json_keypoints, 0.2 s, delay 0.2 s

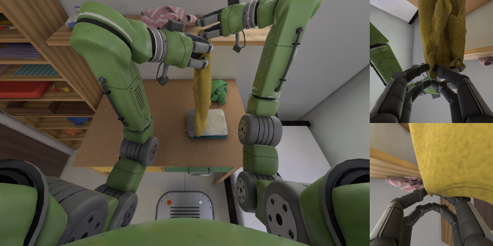R 622 -57 1304, 54 74 -39, -81 59 0, 1, tips 19 -9 144, 18 8 144, -18 6 143, -18 -4 143. L 476 -54 1304, 58 -71 -39, 77 64 0, 1, tips 18 7 146, 18 -10 145, -18 -5 145, -18 5 145. Base. Head 0 57. Camera 103 -1 1511, 54 0 -84, 0 -100 0
{"right": {"points": [556.7, -146.2, 1351.2, 630.6, -63.3, 1304.5, 613.4, -50.8, 1304.5], "thumb": [19.0, -9.3, 144.1], "index": [18.4, 8.0, 144.0], "middle": [-18.4, 5.6, 143.2], "ring": [-18.4, -4.1, 142.7]}, "left": {"points": [405.4, 30.9, 1350.7, 483.8, -47.7, 1304.0, 467.4, -61.2, 1304.1], "thumb": [18.3, 7.4, 145.9], "index": [18.4, -9.8, 145.0], "middle": [-18.4, -5.5, 145.4], "ring": [-18.4, 5.3, 145.4]}, "base": [0.0, 0.0, 0.000], "head": [-0.001, 1.000]}

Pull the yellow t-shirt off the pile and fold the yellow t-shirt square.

{"right": {"points": [556.7, -129.5, 1369.2, 630.1, -44.3, 1326.0, 613.8, -32.7, 1326.0], "thumb": [18.5, 10.9, 132.7], "index": [18.4, -21.1, 126.1], "middle": [-18.4, -21.3, 126.6], "ring": [-18.4, 22.0, 125.6]}, "left": {"points": [406.3, 52.4, 1370.0, 483.5, -28.8, 1326.0, 467.9, -41.3, 1326.0], "thumb": [18.1, -3.2, 140.8], "index": [18.4, 2.8, 139.2], "middle": [-18.4, 9.4, 138.2], "ring": [-18.4, -9.6, 138.2]}, "base": [0.0, 0.1, 0.000]}
